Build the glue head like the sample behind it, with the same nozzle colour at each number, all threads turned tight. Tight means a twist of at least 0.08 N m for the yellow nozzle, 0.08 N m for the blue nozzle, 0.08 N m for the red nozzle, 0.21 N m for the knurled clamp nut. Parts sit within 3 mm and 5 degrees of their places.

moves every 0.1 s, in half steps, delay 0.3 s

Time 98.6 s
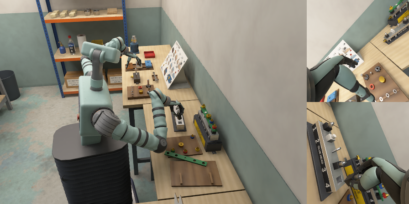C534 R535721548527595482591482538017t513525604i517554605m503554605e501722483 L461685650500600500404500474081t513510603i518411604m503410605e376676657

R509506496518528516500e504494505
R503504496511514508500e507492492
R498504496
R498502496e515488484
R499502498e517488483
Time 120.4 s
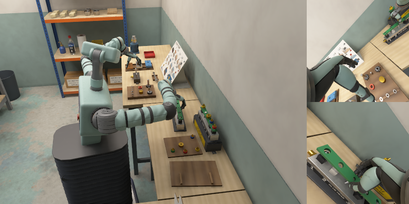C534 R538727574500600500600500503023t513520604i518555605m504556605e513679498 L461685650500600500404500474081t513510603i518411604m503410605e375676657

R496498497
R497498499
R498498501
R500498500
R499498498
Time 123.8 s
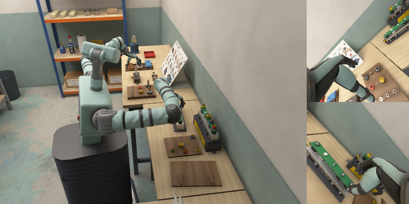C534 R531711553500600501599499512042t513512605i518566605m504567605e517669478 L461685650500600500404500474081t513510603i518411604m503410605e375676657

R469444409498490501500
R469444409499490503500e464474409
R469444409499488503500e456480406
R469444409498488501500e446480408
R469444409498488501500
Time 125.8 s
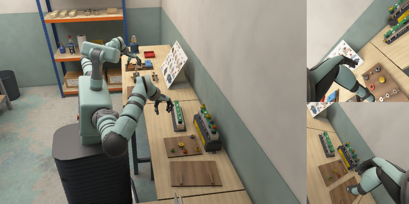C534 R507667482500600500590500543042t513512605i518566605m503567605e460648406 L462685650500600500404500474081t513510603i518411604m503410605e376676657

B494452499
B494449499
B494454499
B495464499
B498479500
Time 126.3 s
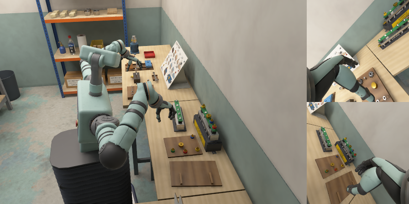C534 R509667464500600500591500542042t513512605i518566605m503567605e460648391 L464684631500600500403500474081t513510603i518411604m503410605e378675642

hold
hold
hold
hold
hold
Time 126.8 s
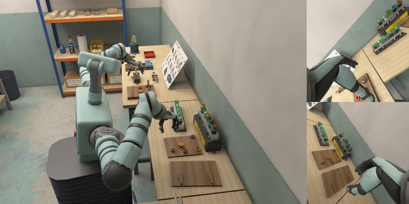C534 R511667450500600500591500542042t513512605i518566605m503567605e466648375 L467684618500600500403500474081t513510603i518411604m503410605e380676626

hold
hold
hold
hold
hold
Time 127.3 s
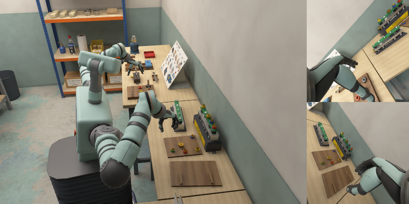C534 R511667450500600500591500542042t513512605i518566605m503567605e464648375 L466684618500600500403500474081t513510603i518411604m503410605e380676626

hold
L499498498497498499500
L501504502493496499500e501512502
L505510506488492497500e508520503
L511516508482488495500e509530505
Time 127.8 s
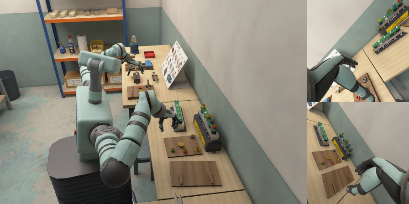C534 R511667451500600500591500542042t513512605i518566605m503567605e464648375 L466685619500600500404500474081t513510603i518411604m503410605e380676626

L514522507477486493500e514540502
L520528504472484493500e517550503
L529534500467484495500e529554504
L540538492461486496500e542562505
L555544481459488497500e554568503
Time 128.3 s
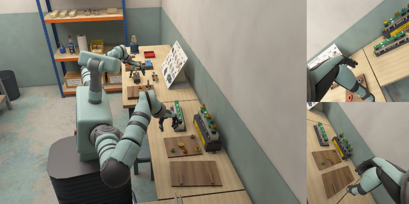C534 R511667451500600500591500542042t513512605i518566605m503567605e464648375 L470690620505598483407498464081t513510603i518411604m503410605e382683627

L568546466458490500500e569570501
L581546447454492501500e584570496
L593542426454498506500e600564493
L601534400459504510500e618552487
L607524375464508512500e631540479
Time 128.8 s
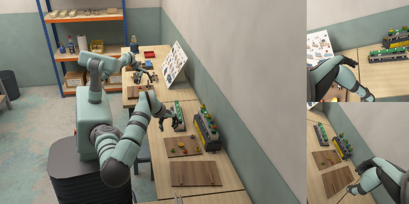C534 R511667451500600500591500542042t513512605i518566605m503567605e464648375 L485702614510585448411483457081t513510603i518411604m503410605e395699628

L605514352470512516500e641524467
L596504332478516519500e648504458
L582496316490520520500e650484448
L565492309500520520500e648464438
L546492309513518518500e639446429
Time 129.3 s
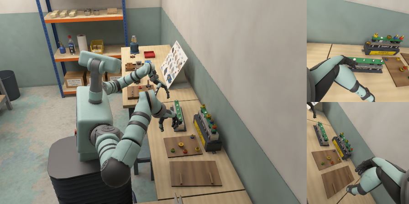C534 R511667451500600500591500542042t513512605i518566605m503567605e464648375 L513709580494562422413458473081t513510603i518411604m503410605e429711623

L527494320525516515500e627428421
L510500337531514510500e609416416
L500506359537508505500e592408413
L495510385543504498500e573404411
L495512414546500490500e554404413
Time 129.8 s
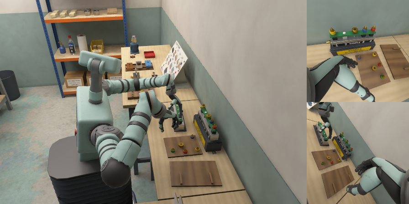C534 R511667451500600500591500542042t513512605i518566605m503567605e464648375 L527709530469566432419444483081t513510603i518411604m503410605e468699605

L500512438546496485500e539404413
L506510460544494482500e526412418
L512504479541492479500e514420425
L516498492537490476500e505430434
L518492501531492477500e499440441
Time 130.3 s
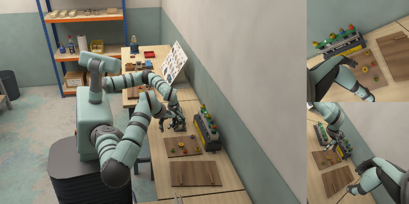C534 R511667450500600500591500542042t513512605i518566605m503567605e464648375 L527714505473590466416460463081t513510603i518411604m503410605e486672581

L516486506526494479500e495450452
L514486507520494482500e495464460
L511488506515494484500e495474469
L507490506508496489500e496484482
hold
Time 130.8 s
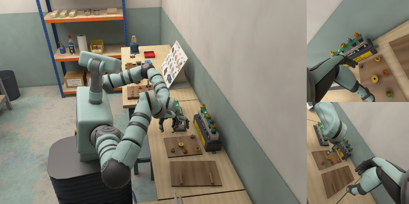C534 R511667450500600500591500542042t513512605i518566605m503567605e464648375 L533714504494600494415492449081t513510603i518411604m503410605e487653564

hold
hold
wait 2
L494494501
hold
hold
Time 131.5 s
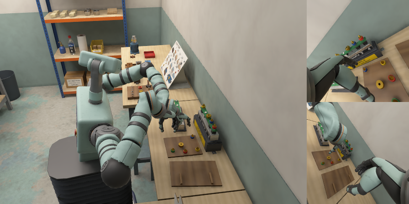C534 R511667451500600500591500542042t513512605i518566605m503567605e464648375 L535713505500600500416500446081t513510603i518411604m503410605e486649560

L497500504m500501500
L497516504t500494501i500506501m500506500
L496538502t500489501i500511501m500512500
L496562502t500489501i500512501m500512500
L498574501502502499500t500488500i500511500m500512500
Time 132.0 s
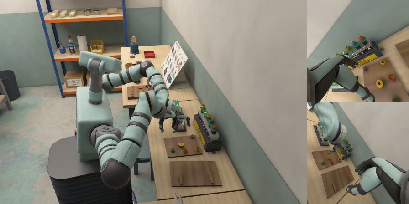C534 R511667450500600500591500542042t513512605i518566605m503567605e464648375 L535713505500600500416500446081t513510603i518411604m503411605e486649560

L498570501t500489500i500511500m500512500
L496556502t500489500i500510500m500510500
L496538502t500489500i500506500m500504500
L496522502t500499500i500501500m500501500
L497510504t500499500i500502500m500501500
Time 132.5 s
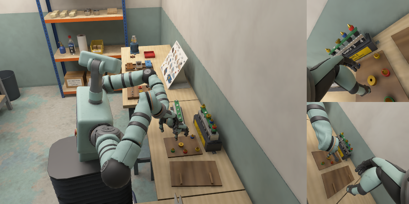C534 R511667450500600500591500542042t513512605i518566605m503567605e464648375 L535731505500600501415500447051t513493605i518430606m504430605e489659558

L498504501t501485497i500512498m500508499
L498500501t500499500i500501500m500502500
hold
hold
hold
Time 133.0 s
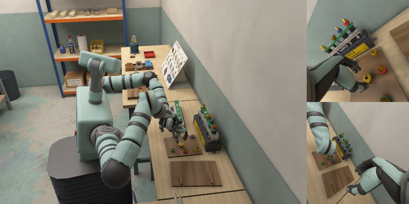C534 R511667450500600500591500542042t513512605i518566605m503567605e464648375 L535736505500600501415500447031t513481604i518439605m504436605e490663558

hold
hold
L500510500
L500524500
L500528500
L498522501
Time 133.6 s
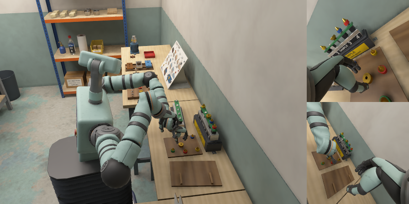C534 R511667450500600500591500542042t513512605i518566605m503567605e464648375 L535736505500600501415500447040t513487605i518434606m504435605e490663558

L496512502
L496506502
hold
hold
hold
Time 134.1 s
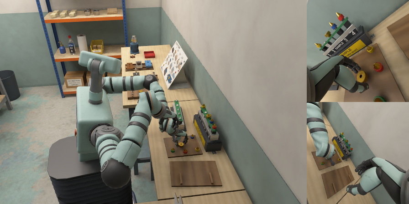C534 R511667450500600500591500542042t513512605i518566605m503567605e464648375 L535743505500600501415500447040t513487605i518434606m504435605e491668556

Lt500495500i500506500m500506500
Lt500490500m500510500
Lt500495500i500506500m500505500
Lt500495500i500506500m500505500
Lt500499500i500502500m500501500
Lt500494499i500504499m500503499
Lt501490497i500506498m500503498
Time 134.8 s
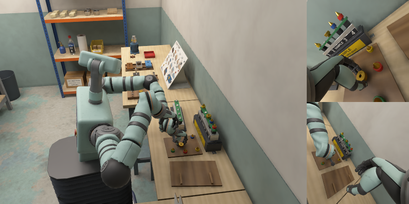C534 R511667450500600500591500542042t513512605i518566605m503567605e464648375 L535743505500600501415500447027t513480605i518440606m504442605e491668556

Lt501489497i500507498m500504499
L496488506500498500500t501489497i500508498m500504499
L494470516500496500500
L488458536500490500500
L481454564500478500500
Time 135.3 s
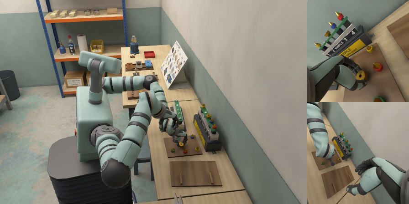C534 R511667450500600500591500542042t513512605i518566605m503567605e464648375 L535743505500600501415500447023t513478604i518443605m504444605e491668556

L475458584500468500500
L475462593500466500500
L477464597500466500500
L481464597501464502500
L491464595501464502500e476474553
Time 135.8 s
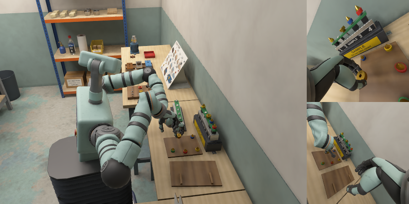C534 R511667450500600500591500542042t513512605i518566605m503567605e464648375 L532734518500600500424500435022t513478604i518443605m503444605e488658566

L503466596501466502500
L512466598500466500500
L522466595502466499500
L528468593503466501500
L528470593503466501500
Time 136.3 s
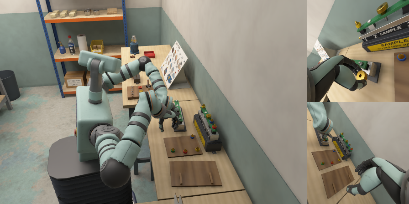C534 R511667451500600500591500542042t513512605i518566605m503567605e464647375 L529725544500600500449500414022t513478604i518443605m503444605e482648581

L523474582502470499500
L518486567499478498500
L510500544500488500500
L502512519502494499500
L499514503
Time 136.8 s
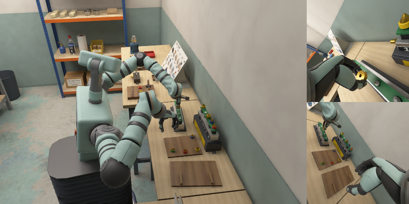C534 R511667451500600500591500542042t513512605i518566605m503567605e464647375 L536717569500600500478500402022t513478604i518443605m503444605e477646589

L497508499
hold
hold
hold
hold
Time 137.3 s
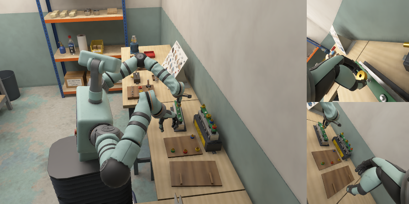C534 R511667451500600500591500542042t513512605i518566605m503567605e464647375 L538720574500600500485500401022t513478604i518443605m503444605e477648591

L498502501
L497506499
L496504500
L496502500
L496502502
L498500501
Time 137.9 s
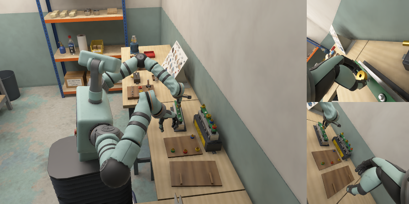C534 R511667451500600500591500542042t513512605i518566605m503567605e464647375 L538721574500600500485500401022t513478604i518443605m503444605e477648590

hold
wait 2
L496498502
L498500501
L498500501
L500500500
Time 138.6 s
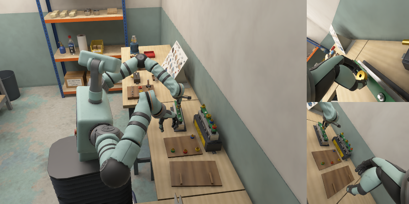C534 R511667451500600500591500542042t513512605i518566605m503567605e464647375 L538722574500600500485500401022t513478604i518443605m503444605e477649590

hold
L496498500
hold
L494500501
L495500503
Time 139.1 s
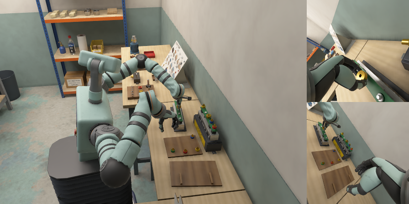C534 R511667451500600500591500542042t513512605i518566605m503567605e464647375 L538723574500600500485500401022t513478604i518443605m503444605e478650590

L497498504
L499498503
L501498502
hold
L498498501
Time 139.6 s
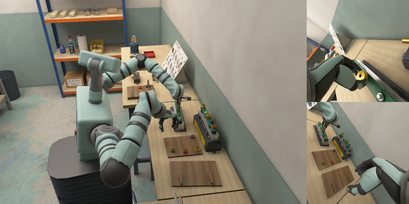C534 R511667451500600500591500542042t513512605i518566605m503567605e464647375 L537724574500600500485500401022t513478604i518443605m503444605e478650591

hold
hold
L496502502
L496506502500508500500
L498504501500544500500t502489498i499508498
L498500501498580501500
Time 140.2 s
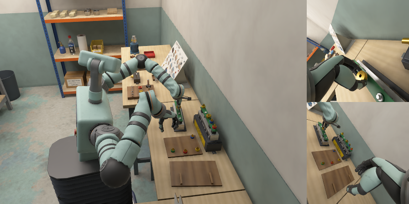C534 R511667451500600500591500542042t513512605i518566605m503567605e464647375 L538724574500600500485500401022t513478604i518443605m503444605e478650590

L498500501497598499500
L498500501499602498500
L497500499499602498500
L497500499500602500500
L497500499500602500500
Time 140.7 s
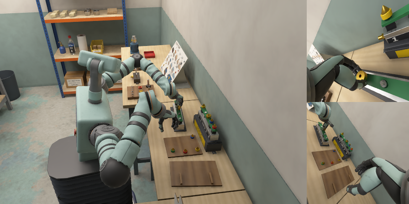C534 R511667451500600500591500542042t513512605i518566605m503567605e464647375 L538725574500600500431500427022t513479605i518443605m503445605e471654602

L496500500498602501500
L496500500497600499500
L496500502497598499500
L496500502499600498500
L498500501499600498500
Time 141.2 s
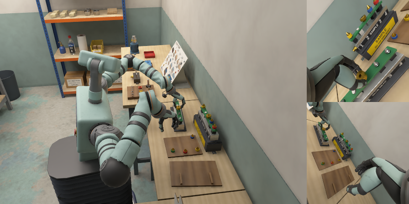C534 R511667451500600500591500542042t513512605i518566605m503567605e464647375 L537725574499600501401499514022t513478605i518443605m503444605e456661618

L498500501497602499500
L496500502498602501500
L497498499498602501500
L497498499499598498500e572546438
L496498500499564498500
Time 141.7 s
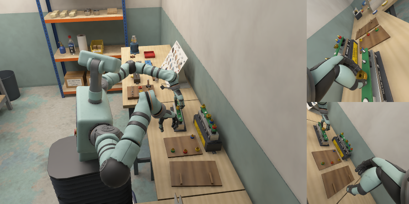C534 R511667451500600500591500542042t513512605i518566605m503567605e464647375 L537725574500600500453500588022t514478605i518442605m503444605e458672618

L496500500500526500500t500490497
hold
hold
L496498502500496500500t500492498i499506498e501512497
L496500502500490500500t500497500i500502500m500501500e495516503
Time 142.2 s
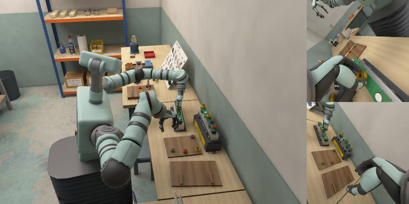C534 R511667451500600500591500542042t513512605i518566605m503567605e464648375 L537725574500600500509500600022t514478605i518443605m503444605e470680608

L496500502500474500500t501500500i500499500m500499500e483516517
L496498502500452500500t501501500i500498500
L497498504500428500500t501501500i500498500m500498500
L499498503500408500500t501502500i500497500m500498500
L498498501499400498500t501505500i500495500m500495500
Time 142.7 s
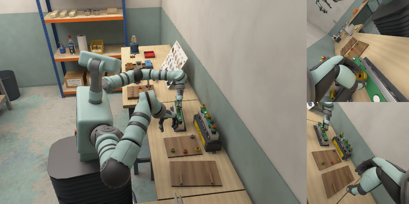C534 R511667451500600500591500542042t513512605i518566605m503567605e464648375 L537725574500600500494500600025t512479605i518442605m503443605e468683609

L497496499499400498500t500505500i500495500m500494500
L497496499499400498500i500497500
L497498499499402498500m500498500
L499496498499402498500i500501500
L499496498500400500500
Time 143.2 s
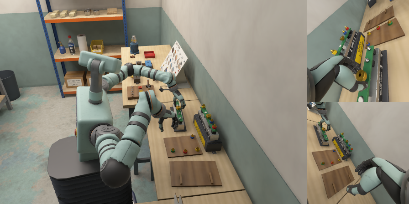C534 R511667451500600500591500542042t513512605i518566605m503567605e464648375 L537726575499600501420499559035t513484605i518435605m503437605e455678621

L499496498500398500500
L498496501500398500500
L498498501502400499500
L500496500502402499500
L500496500502410499500e560462435
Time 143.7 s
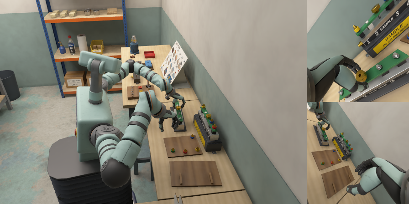C534 R511667451500600500591500542042t513512605i518566605m503567605e464648375 L537726574499600500405499470037t513485605i518436605m503436605e458670618

L497496499503422501500
L496494502501440502500
L496496502501458502500
L498496501500474500500
L497498499500486500500
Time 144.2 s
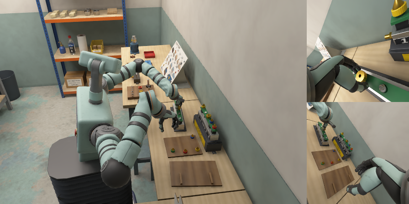C534 R511667451500600500591500542042t513512605i518566605m503567605e464648375 L537725574501600500457500410037t513485605i518436605m503436605e473663604

hold
hold
Lt500497500i500503500m500503500
Lt500495500i500505500m500505500
Lt500495500i500505500m500505500
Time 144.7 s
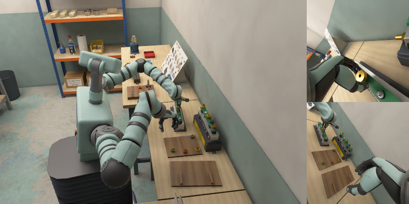C534 R511667451500600500591500542042t513512605i518566605m503567605e464648375 L537725574500600500474500404037t513485605i518436605m503436605e476660598

L496498502500502500500t500495500i500505500m500505500
L496498502500504500500t500499500i500501500m500501500
L498496501500504500500t500494499i500504499m500502499
L498496501500512500500t500488497i500508498m500503499
L498498501500524500500t501483495i499512497m500505498
L496498502500554500500
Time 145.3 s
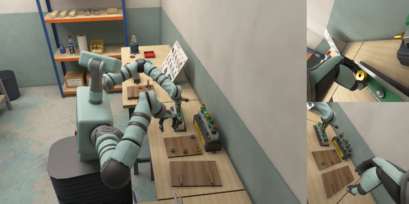C534 R511667451500600500591500542042t513512605i518566605m503567605e464648375 L537726574500600500472500404026t513480605i518441606m503442605e476661599

L496498502498582501500t501483495i499513497m501505499
L497498504497594499500
L497498504499596498500
L496498502500598500500t499484495
L496498502500598500500e448514540
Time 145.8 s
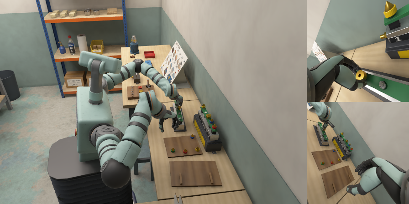C534 R511667450500600500591500542042t513512605i518566605m503567605e464648375 L537726574499600500437500422022t514478604i517442605m503443604e470665607

L496498502497598499500t498486496i500511497
L496498502497598499500m500504499
L496498502497598499500t499488497i500510497
L496498502500598500500
L498498501500598500500t499489497
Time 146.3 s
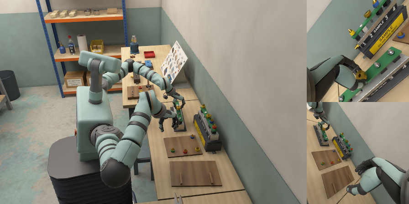C534 R511667451500600500591500542042t513512605i518566605m503567605e464647375 L537726574499600501400499503022t514478604i517442606m504444605e455670620

L498498501498596501500
L498496501498598501500
L498496501498598501500
L497496499498598501500
L497496499500590500500
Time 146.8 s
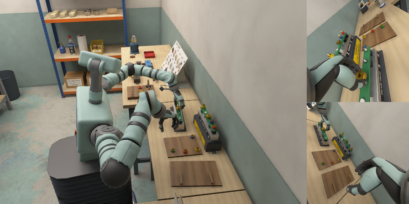C534 R511667451500600500591500542042t513512605i518566605m503567605e464648375 L537726574500600501442499581022t514478604i518442605m503443605e457678619

L497496499500556500500e547512449
L497496499500520500500
hold
Lt498492498i499507498m500503498
hold
